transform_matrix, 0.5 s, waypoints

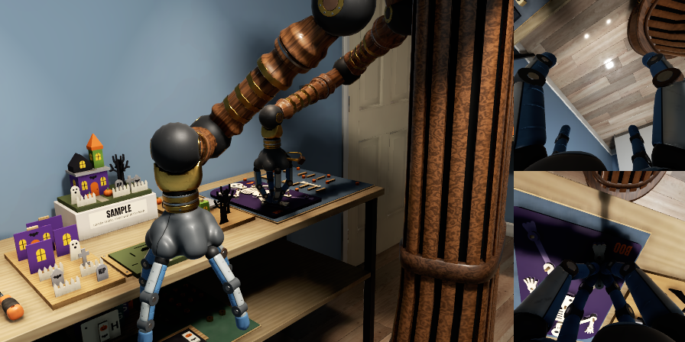R 496 -154 51, 0 0 -100, 70 72 -1, 7, tips 0 -13 178, 13 2 178, 2 13 178, -13 -3 178. L 217 619 127, 0 0 -100, 0 -100 0, 195, tips 0 110 179, 110 0 179, 0 -110 179, -110 0 179. Base. Camera -286 1164 559, 52 -81 -26, -85 -53 -4
right matrix: -0.717 0.697 -0.004 0.496 0.697 0.717 -0.004 -0.154 0.000 -0.005 -1.000 0.051; gripper: 0.007; thumb: 0.000 -0.013 0.178; index: 0.013 0.002 0.178; middle: 0.002 0.013 0.178; ring: -0.013 -0.003 0.178
left matrix: 1.000 0.000 -0.003 0.217 0.000 -1.000 -0.001 0.619 -0.003 0.001 -1.000 0.127; gripper: 0.195; thumb: 0.000 0.110 0.179; index: 0.110 0.000 0.179; middle: 0.000 -0.110 0.179; ring: -0.110 0.000 0.179
base: 0.000 0.000 0.000

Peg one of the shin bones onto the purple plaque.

right matrix: -0.717 0.697 -0.002 0.496 0.697 0.717 -0.003 -0.154 -0.001 -0.004 -1.000 0.044; gripper: 0.000; thumb: 0.000 -0.008 0.175; index: 0.002 0.000 0.172; middle: 0.000 0.003 0.173; ring: -0.002 0.000 0.172
left matrix: 1.000 0.000 -0.002 0.217 0.000 -1.000 0.000 0.619 -0.002 0.000 -1.000 0.126
